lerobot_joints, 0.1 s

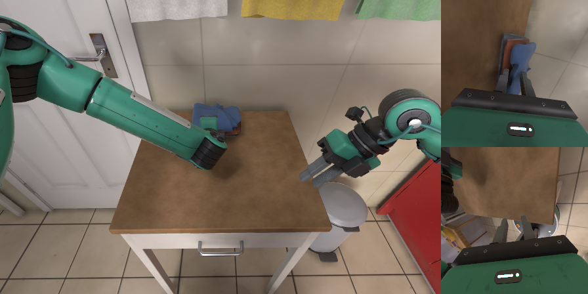R joints 63 67 -55 130 -77 77 -121, 428 -207 908, -1 51 -86, 1 -86 -51, 30. L joints 106 13 -129 108 -154 74 34, 673 33 852, 90 2 -43, 43 0 90, 26. Torso joints 510. Base. Head 0 45. Camera 136 -1 1303, 70 0 -71, 0 -100 0
{"right_j1.pos": 62.6, "right_j2.pos": 66.9, "right_j3.pos": -55.1, "right_j4.pos": 130.1, "right_j5.pos": -76.6, "right_j6.pos": 77.5, "right_j7.pos": -120.7, "right_grip.pos": 28, "left_j1.pos": 106.2, "left_j2.pos": 12.9, "left_j3.pos": -128.7, "left_j4.pos": 108.4, "left_j5.pos": -153.9, "left_j6.pos": 74.1, "left_j7.pos": 34.3, "left_grip.pos": 24, "t1.pos": 510.2, "forward.pos": 0.0, "left.pos": 0.0, "turn_left.pos": 0.0, "pan.pos": 0.1, "tilt.pos": 45.0}

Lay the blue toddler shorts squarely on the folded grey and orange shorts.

{"right_j1.pos": 62.6, "right_j2.pos": 66.9, "right_j3.pos": -55.1, "right_j4.pos": 130.2, "right_j5.pos": -76.6, "right_j6.pos": 77.5, "right_j7.pos": -120.7, "right_grip.pos": 28, "left_j1.pos": 106.6, "left_j2.pos": 13.0, "left_j3.pos": -128.5, "left_j4.pos": 108.7, "left_j5.pos": -153.7, "left_j6.pos": 74.2, "left_j7.pos": 34.2, "left_grip.pos": 24, "t1.pos": 510.2, "forward.pos": 0.0, "left.pos": 0.0, "turn_left.pos": 0.0, "pan.pos": 0.1, "tilt.pos": 45.0}
